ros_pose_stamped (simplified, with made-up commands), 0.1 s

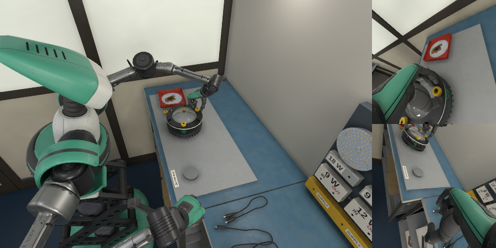R 362 -381 955, 1 0 -100, 71 70 1, 30, tips 16 16 107, 16 78 107, 6 43 74, -10 40 66, -21 39 60. L 593 197 909, 0 1 -100, 53 -85 -1, 31, tips 15 -24 125, 23 -70 126, 6 -70 125, -10 -40 66, -21 -40 60. Base. Camera 296 -664 1605, 19 72 -67, 96 -27 -1
right_pose: {position: {x: 0.3619, y: -0.3811, z: 0.9546}, orientation: {x: 0.386, y: 0.922, z: 0.003, w: 0.004}}
right_gripper: {position: 0.0295}
right_thumb: {thumb_x: 0.0155, thumb_y: 0.0161, thumb_z: 0.1071}
right_index: {index_x: 0.0159, index_y: 0.0781, index_z: 0.1074}
right_middle: {middle_x: 0.0063, middle_y: 0.0432, middle_z: 0.0737}
right_ring: {ring_x: -0.0098, ring_y: 0.0404, ring_z: 0.0660}
right_little: {little_x: -0.0215, little_y: 0.0391, little_z: 0.0596}
left_pose: {position: {x: 0.5926, y: 0.1965, z: 0.9089}, orientation: {x: -0.961, y: -0.276, z: 0.000, w: 0.004}}
left_gripper: {position: 0.0312}
left_thumb: {thumb_x: 0.0151, thumb_y: -0.0235, thumb_z: 0.1247}
left_index: {index_x: 0.0234, index_y: -0.0695, index_z: 0.1255}
left_middle: {middle_x: 0.0060, middle_y: -0.0700, middle_z: 0.1249}
left_ring: {ring_x: -0.0096, ring_y: -0.0403, ring_z: 0.0661}
left_little: {little_x: -0.0210, little_y: -0.0395, little_z: 0.0596}
base: {forward: 0.0000, left: 0.0000, turn_left: 0.000}

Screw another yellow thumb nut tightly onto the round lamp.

right_pose: {position: {x: 0.3622, y: -0.3806, z: 0.9552}, orientation: {x: 0.386, y: 0.922, z: 0.003, w: 0.004}}
right_gripper: {position: 0.0298}
right_thumb: {thumb_x: 0.0156, thumb_y: 0.0152, thumb_z: 0.1080}
right_index: {index_x: 0.0157, index_y: 0.0786, index_z: 0.1076}
right_middle: {middle_x: 0.0063, middle_y: 0.0432, middle_z: 0.0738}
right_little: {little_x: -0.0213, little_y: 0.0391, little_z: 0.0597}
left_pose: {position: {x: 0.5928, y: 0.1964, z: 0.9075}, orientation: {x: -0.915, y: -0.403, z: 0.001, w: 0.004}}
left_gripper: {position: 0.0313}
left_thumb: {thumb_x: 0.0149, thumb_y: -0.0231, thumb_z: 0.1245}
left_little: {little_x: -0.0208, little_y: -0.0395, little_z: 0.0597}
base: {forward: -0.0001, left: 0.0001, turn_left: 0.000}
